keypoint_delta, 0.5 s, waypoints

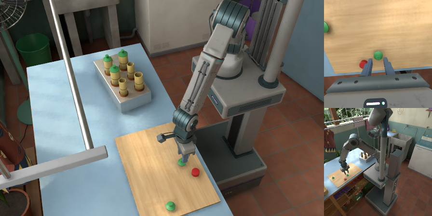R 82 1027 685, 1 100 0, -34 0 94, 32. Base. Camera 1896, 0 74 67, 100 0 0

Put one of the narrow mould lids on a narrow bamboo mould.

R499526501501501499501501499 B500500500
